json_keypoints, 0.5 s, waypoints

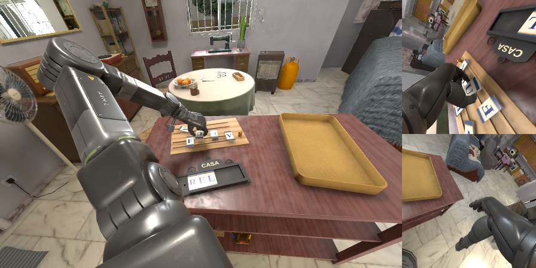R 462 -101 1186, 0 0 -100, 100 0 0, 96, tips 15 -12 123, 21 106 124, 4 106 125, -13 107 122, -28 104 102. L 302 588 873, 16 21 -97, -85 53 -2, 20, tips 15 -23 124, 15 -71 125, 7 -44 63, -10 -42 57, -22 -41 51. Base. Head 62 38. Camera 76 78 1340, 32 70 -64, 88 -47 -8
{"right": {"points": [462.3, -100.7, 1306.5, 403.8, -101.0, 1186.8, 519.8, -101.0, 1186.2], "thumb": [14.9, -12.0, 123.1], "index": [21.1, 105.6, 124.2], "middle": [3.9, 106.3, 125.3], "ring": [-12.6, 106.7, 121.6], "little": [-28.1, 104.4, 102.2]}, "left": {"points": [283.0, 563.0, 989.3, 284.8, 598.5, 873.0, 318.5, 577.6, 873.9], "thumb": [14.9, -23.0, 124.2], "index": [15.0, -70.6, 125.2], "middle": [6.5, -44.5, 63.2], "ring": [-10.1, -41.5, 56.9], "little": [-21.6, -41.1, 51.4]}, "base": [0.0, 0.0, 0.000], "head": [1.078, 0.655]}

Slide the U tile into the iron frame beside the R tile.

{"right": {"points": [461.8, -100.0, 1306.6, 403.6, -100.0, 1186.7, 519.6, -100.1, 1186.5]}, "left": {"points": [228.0, 544.3, 994.0, 253.1, 564.8, 877.8, 262.0, 541.5, 878.3], "thumb": [15.5, -33.9, 122.2], "index": [16.2, -59.9, 123.1], "middle": [6.6, -44.9, 63.0], "ring": [-10.3, -42.6, 55.8], "little": [-21.0, -40.6, 51.7]}, "base": [-0.1, 0.0, 0.001], "head": [1.075, 0.655]}
